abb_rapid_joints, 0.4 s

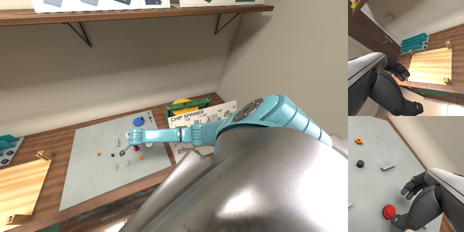R joints 26 23 -49 90 2 -69 60, 482 -161 75, 0 0 -100, 98 -17 0, 46, tips 15 17 124, 24 78 125, 6 77 125. L joints 47 71 -14 122 65 -102 45, 412 401 464, 0 0 -100, -97 -26 0, 60, tips 15 -9 125, 23 -84 126, 7 -85 126. Torso joints 497. Base. Head -49 48. Camera 74 -59 703, 45 -51 -74, -75 -66 0
T_ROB_R: MoveAbsJ [25.8,23.0,-48.9,89.6,1.7,-69.0,59.6], vmax, fine, tool0;
T_ROB_R: g_MoveTo 45.6;
T_ROB_R: Set_thumb [15.2,16.7,124.2];
T_ROB_R: Set_index [24.0,77.5,125.3];
T_ROB_R: Set_middle [6.3,77.1,125.4];
T_ROB_L: MoveAbsJ [47.3,70.9,-13.9,121.6,64.6,-101.8,45.2], vmax, fine, tool0;
T_ROB_L: g_MoveTo 60.1;
T_ROB_L: Set_thumb [15.1,-9.1,124.5];
T_ROB_L: Set_index [23.4,-83.8,125.5];
T_ROB_L: Set_middle [6.5,-84.6,125.6];
Set_torso [497.3];
Set_base [0.0,0.0,0.0];
Set_head [-48.6,47.6];

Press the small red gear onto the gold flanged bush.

T_ROB_R: MoveAbsJ [24.5,21.5,-49.5,83.2,-0.4,-62.7,60.4], vmax, fine, tool0;
T_ROB_R: g_MoveTo 45.7;
T_ROB_R: Set_thumb [15.3,16.5,124.2];
T_ROB_R: Set_index [24.0,78.0,125.3];
T_ROB_R: Set_middle [6.3,77.8,125.0];
T_ROB_L: g_MoveTo 60.2;
T_ROB_L: Set_thumb [15.2,-9.1,124.5];
T_ROB_L: Set_index [23.4,-83.5,125.5];
T_ROB_L: Set_middle [6.6,-84.8,125.6];
